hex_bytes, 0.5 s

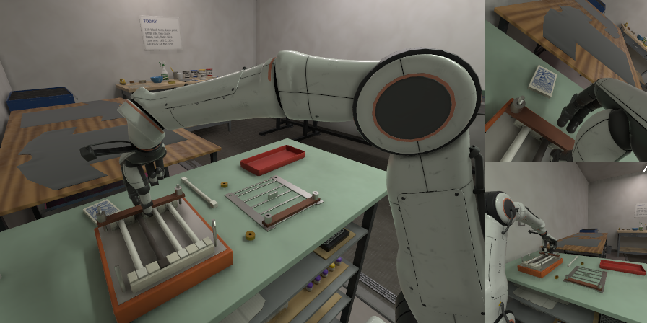R -273 374 555, 2 100 -2, -58 3 81, 39, tips 22 36 177, 34 96 178, 9 97 178, -14 57 93, -30 56 85. Base. Camera 468, -1 42 91, 100 2 0

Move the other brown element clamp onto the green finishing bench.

8077FF819800800800C7C80184A8008037B98018007C0801800800800800800800800800800
